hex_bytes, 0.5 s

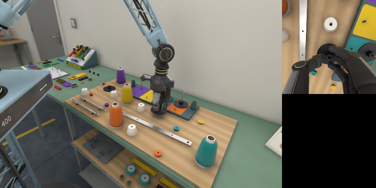R 99 457 688, 1 100 0, 44 -1 90, 19, tips 0 -21 174, 30 7 177, 0 21 178, -30 7 177. Base. Camera 526, 1 49 87, 100 -2 0

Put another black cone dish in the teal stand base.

A2FBF047880480F763F9A8008008008008008008007DC7F6800800800800800800
